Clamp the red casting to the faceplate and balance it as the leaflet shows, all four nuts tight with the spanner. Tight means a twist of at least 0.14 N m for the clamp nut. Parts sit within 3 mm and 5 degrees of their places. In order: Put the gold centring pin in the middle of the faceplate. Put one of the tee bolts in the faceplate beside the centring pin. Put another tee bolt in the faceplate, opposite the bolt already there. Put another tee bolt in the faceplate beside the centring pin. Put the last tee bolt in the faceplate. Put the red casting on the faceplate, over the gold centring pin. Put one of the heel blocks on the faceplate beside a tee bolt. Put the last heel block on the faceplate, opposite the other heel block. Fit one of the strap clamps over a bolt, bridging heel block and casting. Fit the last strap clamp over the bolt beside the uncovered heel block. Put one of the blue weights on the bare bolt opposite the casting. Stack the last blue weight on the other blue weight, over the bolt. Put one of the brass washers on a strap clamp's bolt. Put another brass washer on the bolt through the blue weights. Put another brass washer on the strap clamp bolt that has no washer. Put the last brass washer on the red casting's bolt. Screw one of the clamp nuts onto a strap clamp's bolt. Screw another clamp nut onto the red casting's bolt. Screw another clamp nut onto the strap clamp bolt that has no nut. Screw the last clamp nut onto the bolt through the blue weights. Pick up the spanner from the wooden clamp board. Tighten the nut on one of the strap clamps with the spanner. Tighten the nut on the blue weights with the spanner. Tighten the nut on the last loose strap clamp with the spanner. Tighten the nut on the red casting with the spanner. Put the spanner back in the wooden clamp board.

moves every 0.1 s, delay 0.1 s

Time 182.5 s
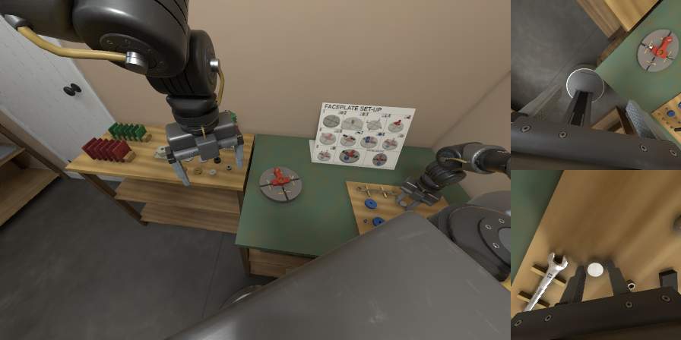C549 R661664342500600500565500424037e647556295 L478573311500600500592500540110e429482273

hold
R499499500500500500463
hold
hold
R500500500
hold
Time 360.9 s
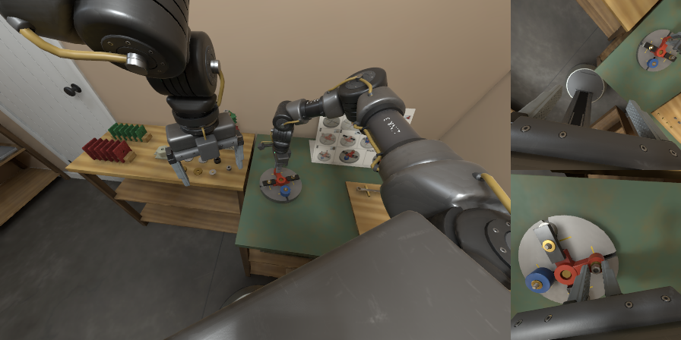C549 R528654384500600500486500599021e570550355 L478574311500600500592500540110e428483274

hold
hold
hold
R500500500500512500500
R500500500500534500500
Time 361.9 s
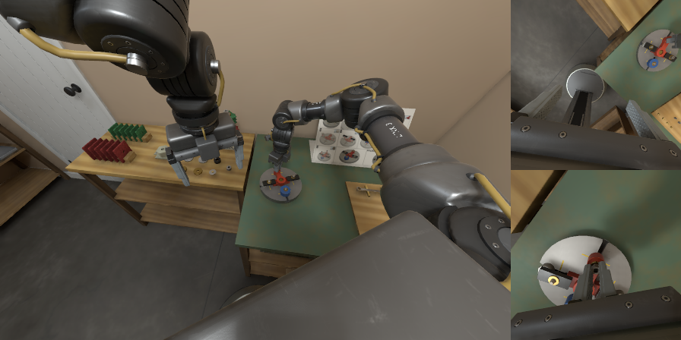C549 R528654384500600500571500571012e572555354 L478574311500600500592500540110e428483274

R500500500500561500500
R500500500500561500500
R501500500500562499500
R501500500500562499500e500508499
R500500500500561500500
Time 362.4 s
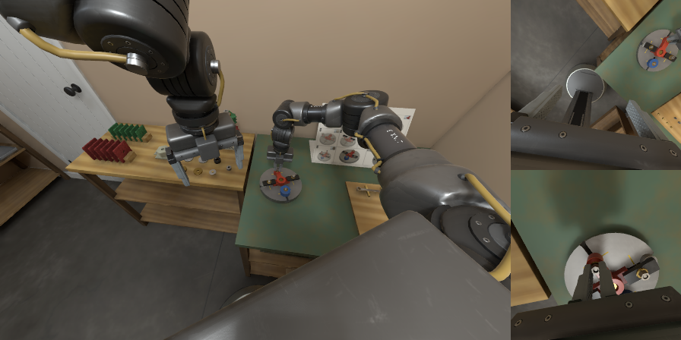C549 R528655385500600500597500474012e574561354 L478574311500600500592500540110e428483274

R500500500500561500500e501502499
R501500499500561500500
R501500499500561499500e497498501
R500500500500562499500
R500500500499561500500e497497501
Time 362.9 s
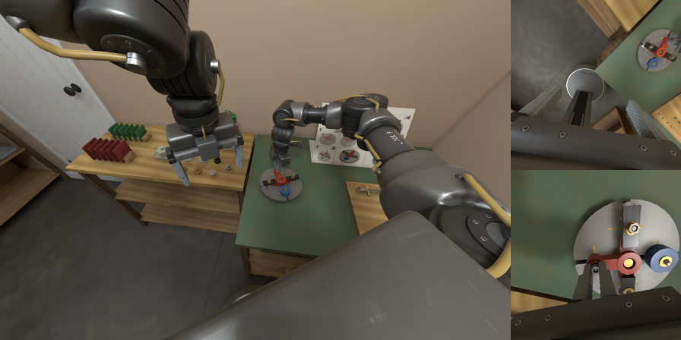C549 R528654384500600501527500404012e575563353 L478573311500600500592500540110e428483274

R500500499500562500500
R501500499500561500500e499496501
R501500499500562500500
R501500500499548500500
R500500499499527500500
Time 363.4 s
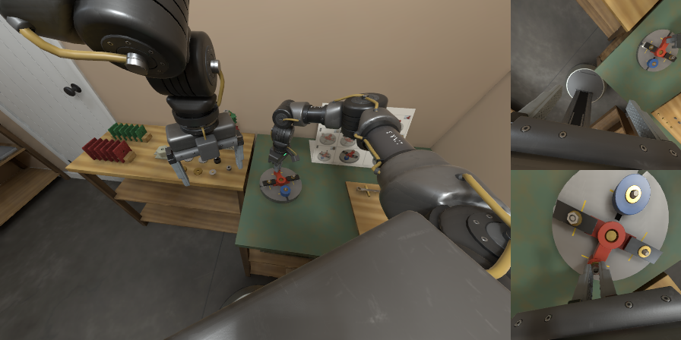C549 R528655384500600500437500422012e574563353 L478574311500600500592500540110e429483274

hold
hold
hold
R500500499500499500510
R500500499500500500509
hold
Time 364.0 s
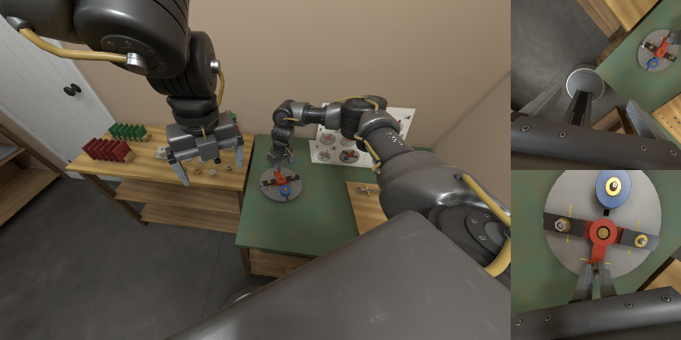C549 R528655384500600500421500439013e575564353 L478574311500600500592500540110e429483274

R500499500500500500500
R500499500500496500500e499495501
R500500500500476500500e497492502
R500500500500455500500
R500499500501443500500
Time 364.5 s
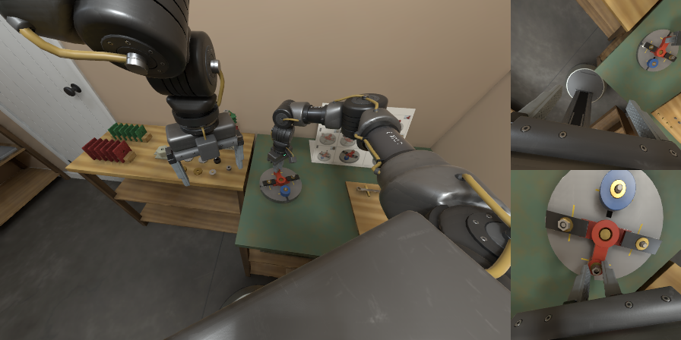C549 R528655384500600499429500430021e574563353 L478574311500600500592500540110e428483274

R500499500501439500500
R500499500500438500500
R500500500500439500500e496488502
R500500500500439500500
R500500500500439500500
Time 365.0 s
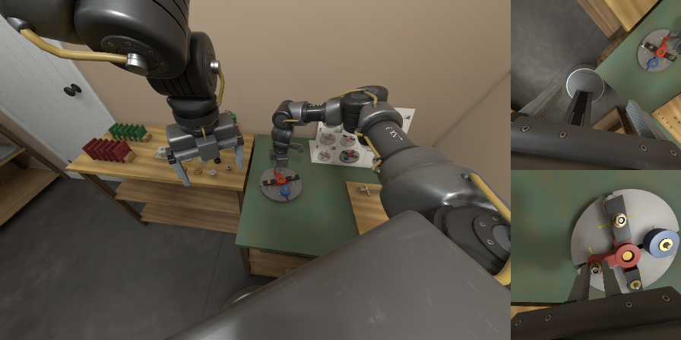C549 R528655384500600500512500401021e573558354 L478574311500600500592500540110e428483274

R499499500500438500500
R499499500500439500500e493486501
R500499500500439500500
R500500500500440500500
R500500499500439500500e498494501
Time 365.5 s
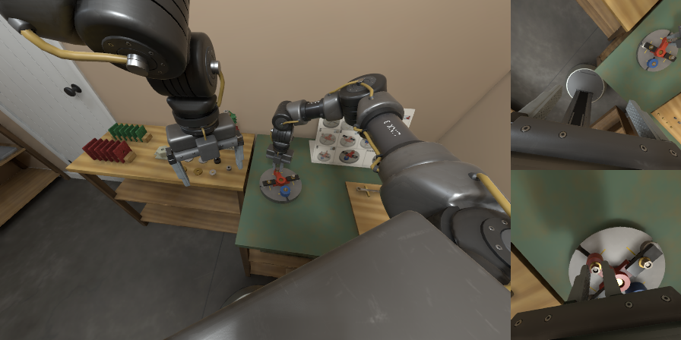C549 R528655385500600500595500470021e570552355 L478574311500600500592500540110e428483274

R500500500500439500500
R500500500500439501500e501499500
R500499500500439501500e502501500 Le500499500
R500500500500439500500e501501501
R500500500500438500500e500501501
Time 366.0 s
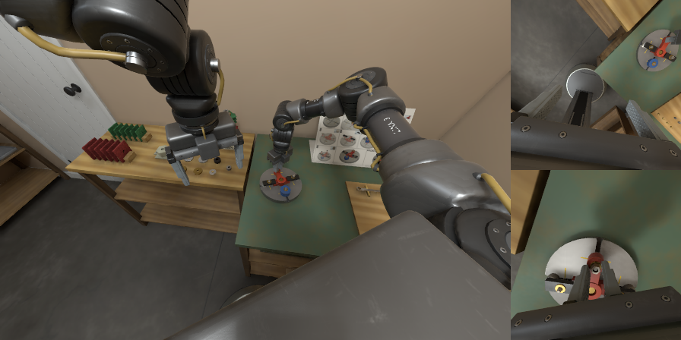C549 R528654385499600500574501567021e570550355 L478573311500600500592500540110e428483274

R500500500500438500500e499500500
R500499500500443500500e501502500
R500500499500463500500
R500500499500484500500
R500500500
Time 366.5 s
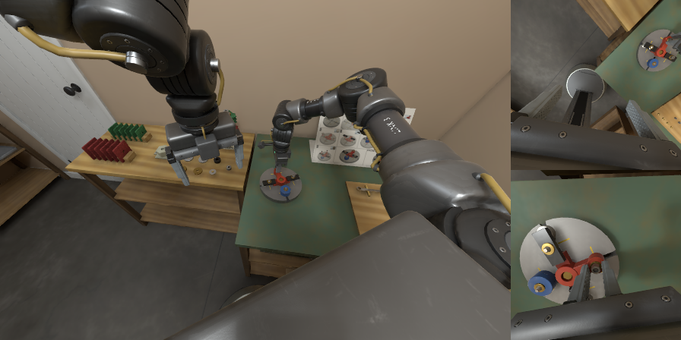C549 R528654384500600500490500599021e570550355 L478573311500600500592500540110e429482273

R500500500500500500479
hold
hold
hold
R500500500500504500500
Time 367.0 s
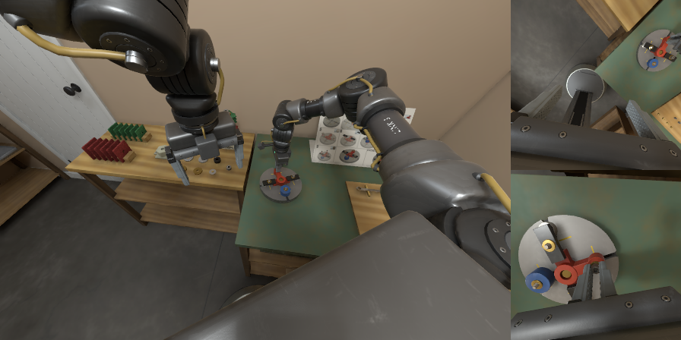C549 R528654384500600500487500599012e570550355 L478573311500600500592500540110e429482273

R500500500500523500500
R500500500500545500500
R500500500500557500500
R500500500500560500500
R500500500500561500500
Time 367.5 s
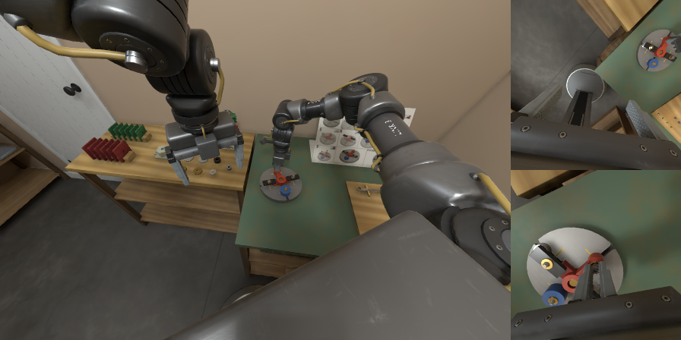C549 R528654385500600500526500596012e571553354 L478573311500600500592500540110e429482273

R500500500500561500500
R500500500500562500500e502509500
R500500500500562500500
R500500500500561499500
R501500499500561499500
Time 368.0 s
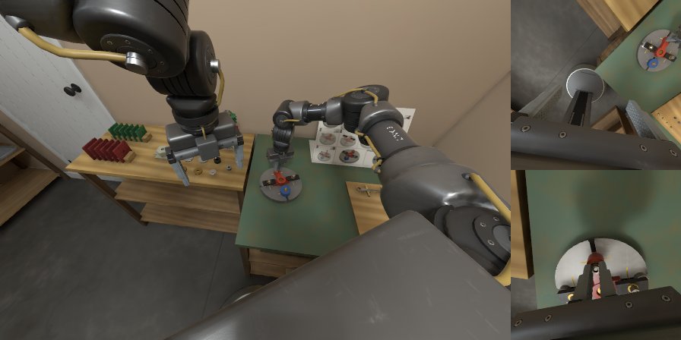C549 R528655385499600500599501516012e574559354 L478574311500600500592500540110e428483274

R501500500500560500500
R501500500500561500500e502507499
R501500500500562500500e500501500
R501500500500561499500
R501500499500561499500e499499500
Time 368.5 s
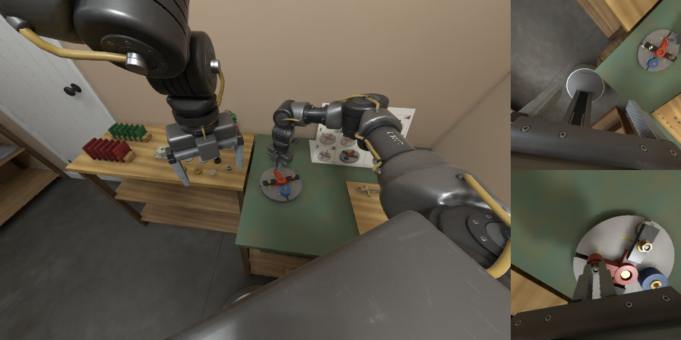C549 R528655385499600500563501422012e575563353 L478573311500600500592500540110e428483274

R501500499500562499500e497498501
R501500500500561500500e497496502
R501500499499561500500
R501500499499560500500e498499501
R501500499499557499500
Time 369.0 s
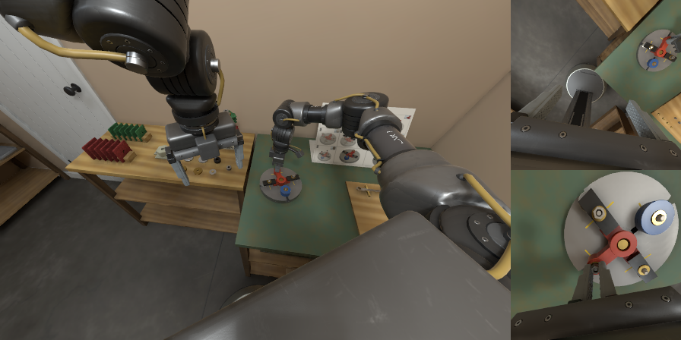C549 R528654385500600501465500406012e575563353 L478573311500600500592500540110e429482273

R501500499500538499500
R501500499500517499500
hold
hold
R501500499500499500510
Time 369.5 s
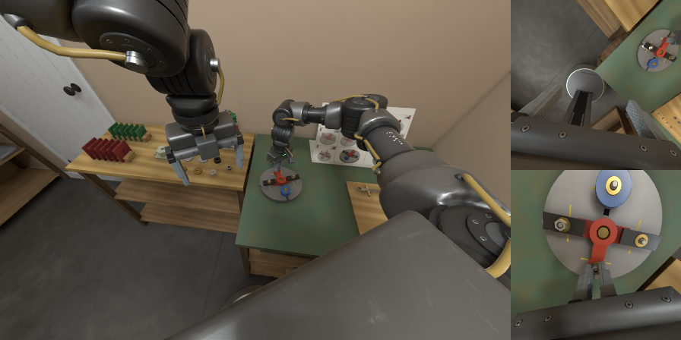C549 R528654385500600500421500439012e575563353 L478573311500600500592500540110e429482273

R501500499500499500509
hold
hold
R499499500500496500500
R499499500500477500500
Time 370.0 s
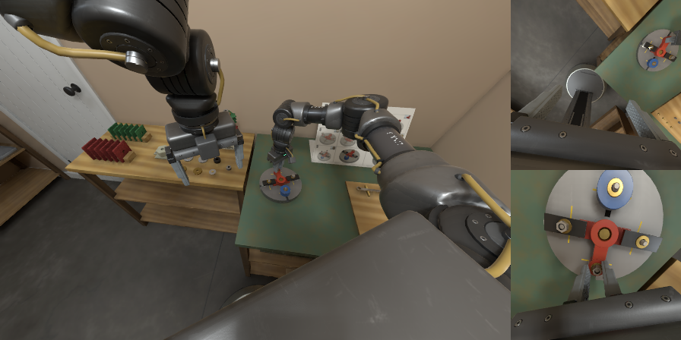C549 R528654384500600500421500438021e575563353 L478573311500600500592500540110e428482273

R499499500500455500500
R499500500500442500500e496488502
R500500500500439500500
R500499500500439500500
R500500499500438500500
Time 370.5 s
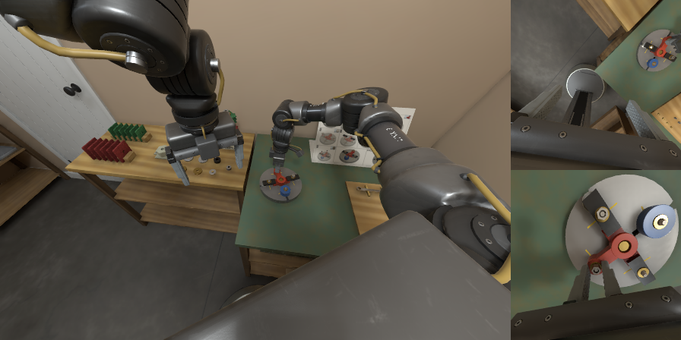C549 R528654385500600500490500401021e574560354 L478573311500600500592500540110e428482273

R500500499500438500500e496486501
R501500499500439500500
R500499500500440500500
R499499500500438500500
R499500500500438500500
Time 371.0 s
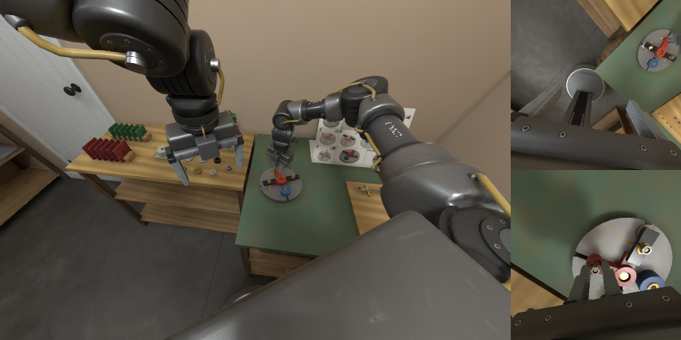C549 R528654384500600500581500442021e572554354 L478573311500600500592500540110e428482274

R500499500501439500500
R500500499500439500500
R500499500500439500500e498495501
R500500500500440500500e501500500 Le500500501
R501500500500439500500e502502500
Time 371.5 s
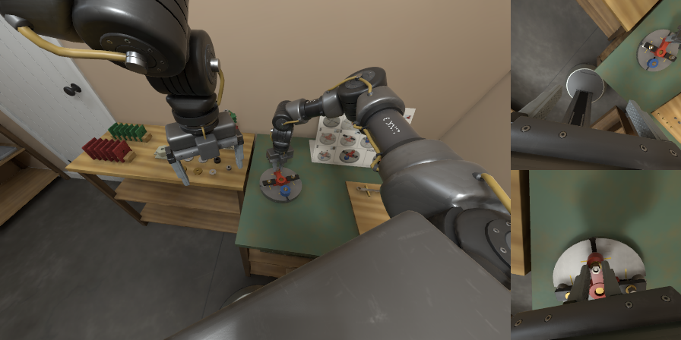C549 R528654385500600500591500541021e569549355 L478573311500600500592500540110e429482274

R501500500500438500500
R500500500500438500500e501501500 Le500501501
R499500500500439500500
R500500499500443500500e502502500
R500499500500462500500
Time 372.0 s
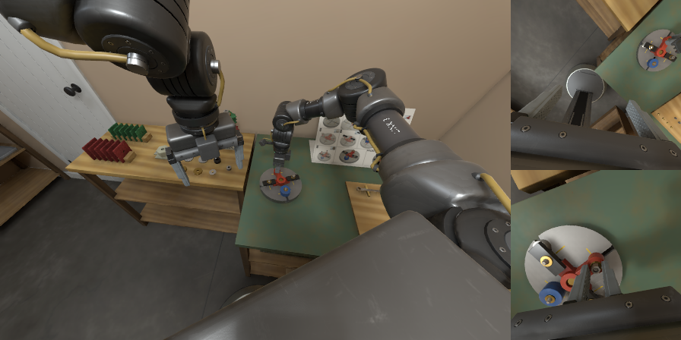C549 R528655384500600500520500598021e569550355 L478574311500600500592500540110e428483274

hold
R500499500500497500500
R500500500500500500497
R500500500500500500496
hold
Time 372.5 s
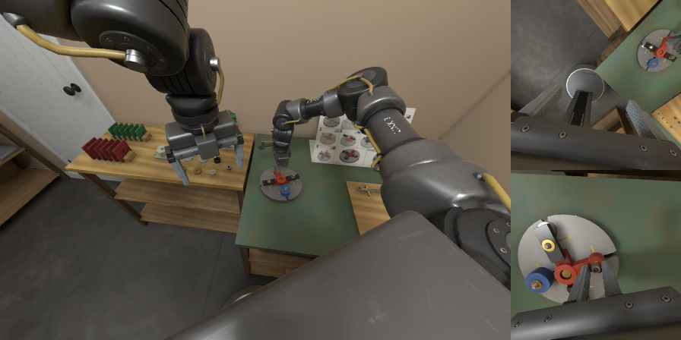C549 R528654385500600500487500599018e570549355 L478573311500600500592500540110e428483274

R500500499500500500497
hold
R500500500500500500497
hold
hold
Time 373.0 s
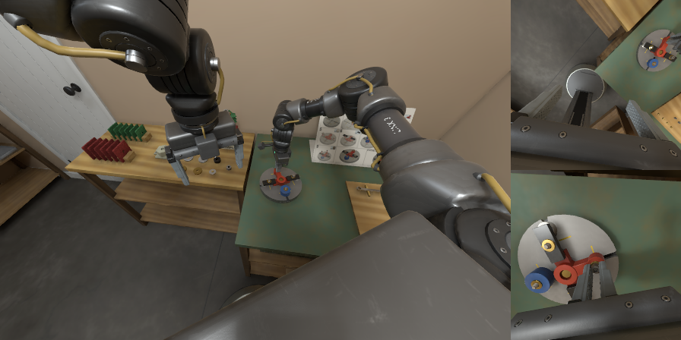C549 R528654384500600500487500599013e570549355 L478573311500600500592500540110e428483274

R500500500500504500500
R500500500500523500500
R500500500500543500500
R500500500500555500500
R500500500500558500500
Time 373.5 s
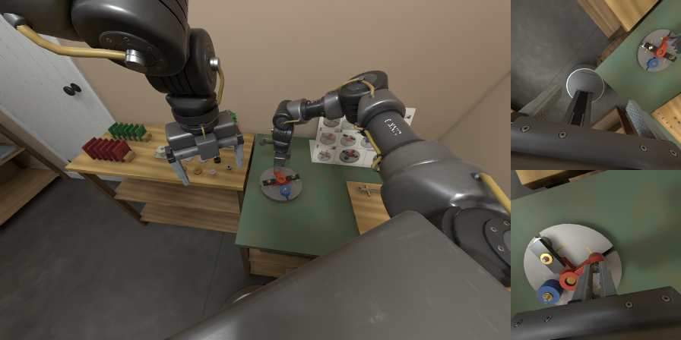C549 R528654384500600500524500597013e571551355 L478573311500600500592500540110e428483274

R500500500500560500500
R500500500500560500500
R500500500500559500500
R500500500500558500500
R500500500500559500500
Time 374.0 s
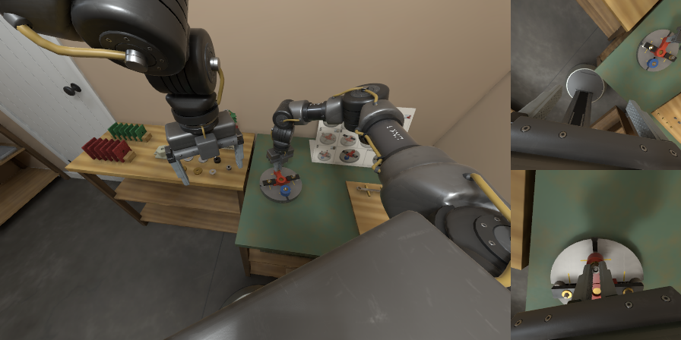C549 R528654384500600500595500531013e574558354 L478573311500600500592500540110e428483274

R500500500500559500500e503508498
R501500500500559499500
R501500500500558499500
R500500500500559499500e500503499
R500500499500559500500
